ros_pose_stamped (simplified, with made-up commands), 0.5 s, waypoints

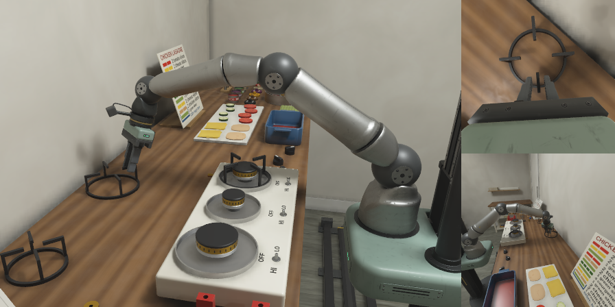R 754 24 54, 24 24 -94, 70 -71 0, 24. Base. Camera 277 986 518, 17 -91 -38, -98 -19 1
pose: {position: {x: 0.7540, y: 0.0240, z: 0.0539}, orientation: {x: -0.911, y: -0.374, z: -0.160, w: 0.066}}
gripper: {position: 0.0243}
base: {forward: 0.0000, left: 0.0000, turn_left: 0.000}

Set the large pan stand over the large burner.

pose: {position: {x: 0.7523, y: 0.0248, z: 0.0582}, orientation: {x: -0.911, y: -0.374, z: -0.160, w: 0.066}}
gripper: {position: 0.0003}
base: {forward: 0.0000, left: -0.0001, turn_left: 0.000}
